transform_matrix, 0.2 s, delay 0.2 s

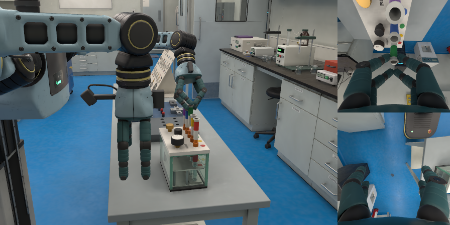R 350 -383 279, 0 0 -100, 0 100 0, 112, tips 19 -66 131, 19 66 131, -19 66 131, -19 -66 131. L 509 14 253, 7 -58 -81, 99 12 0, 10, tips 19 13 130, 19 -13 130, -19 -7 128, -19 7 128. Base. Camera 375 -918 540, 6 95 -32, 100 -7 0
right matrix: -1.000 0.000 -0.001 0.350 0.000 1.000 0.002 -0.383 0.001 0.002 -1.000 0.279; gripper: 0.112; thumb: 0.019 -0.066 0.131; index: 0.019 0.066 0.131; middle: -0.019 0.066 0.131; ring: -0.019 -0.066 0.131
left matrix: -0.095 0.993 0.069 0.509 0.804 0.118 -0.583 0.014 -0.587 0.000 -0.810 0.253; gripper: 0.010; thumb: 0.019 0.013 0.130; index: 0.019 -0.013 0.130; middle: -0.019 -0.007 0.128; ring: -0.019 0.007 0.128
base: 0.000 0.000 0.000

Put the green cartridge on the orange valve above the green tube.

right matrix: -1.000 0.000 -0.001 0.350 0.000 1.000 0.001 -0.383 0.001 0.001 -1.000 0.279
left matrix: -0.095 0.993 0.071 0.510 0.804 0.119 -0.583 0.014 -0.587 0.002 -0.810 0.245; gripper: 0.000; thumb: 0.019 0.007 0.129; index: 0.019 -0.005 0.127; middle: -0.019 -0.005 0.127; ring: -0.019 0.004 0.127
